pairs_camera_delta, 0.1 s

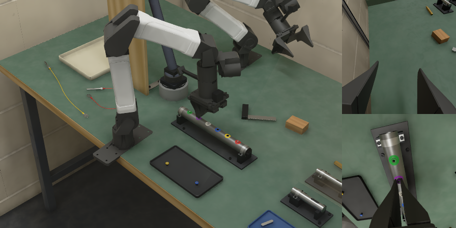R 86 -1 1750, 8 82 56, 73 -43 53, 7. L 440 -219 1925, 47 84 -27, -88 45 -13, 75. Camera 1138, -1 -79 -61

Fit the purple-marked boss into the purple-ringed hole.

R: position x=+0 y=+3 z=+2 grip=-7 | L: position x=+0 y=+0 z=+0
